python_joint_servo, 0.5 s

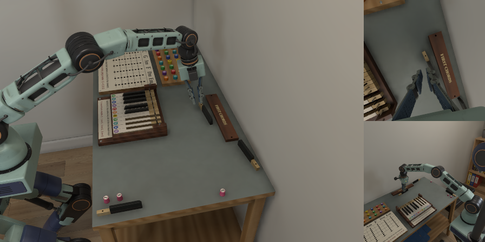R joints -8 57 18 47 -19 68 -62, 721 180 83, 17 1 -99, 98 -9 17, 15. Torso joints 222. Base. Camera 458 -790 839, 15 74 -66, 98 -21 -1
arm.servo_j([-0.144, 0.997, 0.313, 0.828, -0.325, 1.183, -1.087])
arm.gripper.move(0.015)
torso.move(0.222)
base.move(0.000, 0.000, 0.000)

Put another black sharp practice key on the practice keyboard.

arm.servo_j([-0.126, 1.070, 0.340, 0.766, -0.358, 1.128, -1.282])
